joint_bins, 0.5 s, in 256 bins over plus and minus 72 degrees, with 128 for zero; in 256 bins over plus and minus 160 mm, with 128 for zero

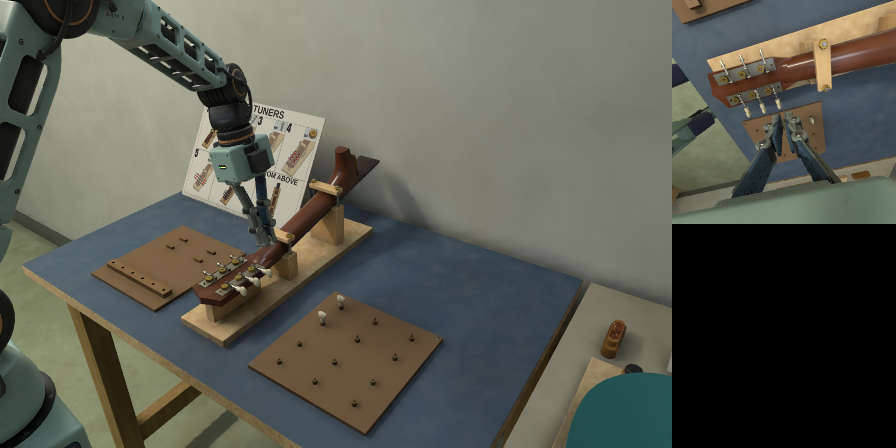R joints -12 30 6 96 -20 57 -68, 531 79 163, 3 -23 -97, 99 10 1, 7. Torso joints 405. Base. Camera -5 -602 672, 64 59 -50, 67 -74 -2

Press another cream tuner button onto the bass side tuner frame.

85 161 120 97 103 166 169 1 128 128 128 128
